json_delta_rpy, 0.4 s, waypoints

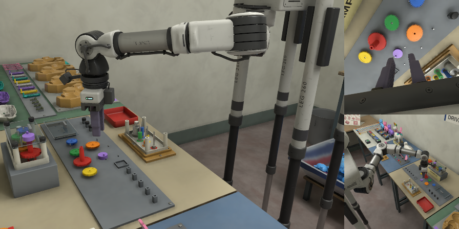R 768 2 80, -1 0 -100, -57 -82 0, 27. Base. Camera 1036 792 457, -50 -78 -38, -85 53 3

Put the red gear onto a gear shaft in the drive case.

{"arm": {"position": {"x": 56.0, "y": 21.4, "z": -8.6}, "rotation": {"roll": 0.1, "pitch": -0.3, "yaw": 0.0}}}
